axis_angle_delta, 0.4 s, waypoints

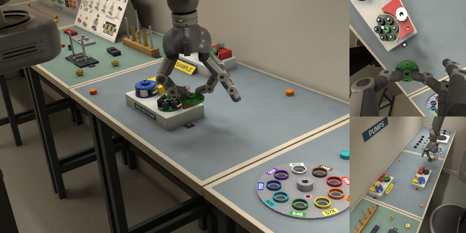R 423 -175 116, 0 -1 -100, 83 -56 1, 18, tips 0 -23 158, 30 95 176, 0 18 160, -30 104 172. Base. Camera -175 -1113 602, 45 78 -44, 84 -54 -10

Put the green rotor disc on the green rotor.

position: 0.5 10.3 0.4; rotation: 0.00 0.02 -1.00 19.9; gripper: 0.3; thumb: 0.0 0.7 -0.3; index: 0.0 0.0 0.0; middle: 0.0 -1.0 -0.5; ring: 0.0 -0.5 0.3
base: 0.0 0.0 0.0
